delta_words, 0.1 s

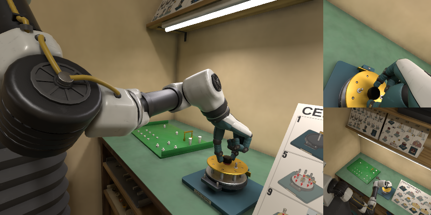R 193 224 473, 0 100 0, 95 0 32, 15, tips 15 26 125, 16 67 126, 7 45 70, -10 42 62, -21 41 55. Base. Camera 323, 1 19 98, 100 -4 0

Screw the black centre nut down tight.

R right 0 close 4t488503500i512496500m500500499r500500500l500500500
